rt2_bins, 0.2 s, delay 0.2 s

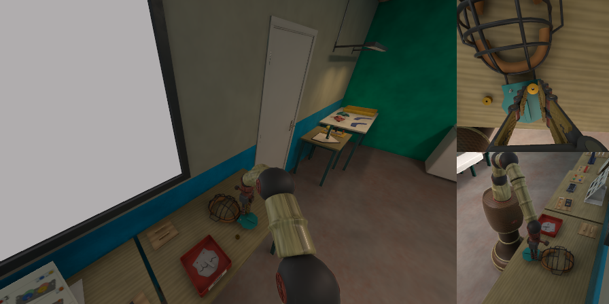R 685 -101 908, 1 0 -100, 58 -81 0, 24. Base. Camera 66 169 1770, 83 -21 -51, -24 -97 0

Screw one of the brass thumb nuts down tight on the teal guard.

0 128 127 128 128 128 120 227 128 128 128
